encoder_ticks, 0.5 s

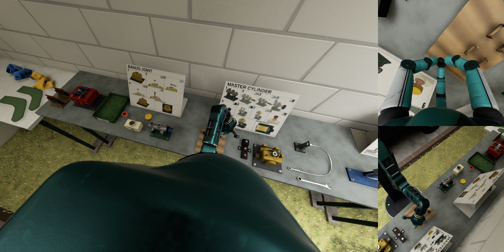R joints -8 20 86 -39 -94 -111, 512 -14 58, 0 -1 -100, -36 93 -1, 17, tips 0 -18 152, 15 9 153, -14 8 152. Torso joints 774. Base. Camera 89 28 801, 44 21 -87, 43 -90 0
1962,2273,3031,1602,979,790,17,0,-18,152,15,9,153,-14,8,152,774,0,0,2048

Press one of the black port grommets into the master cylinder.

1881,2233,3333,1579,844,689,2,0,-14,150,9,5,150,-8,5,150,774,0,0,2048
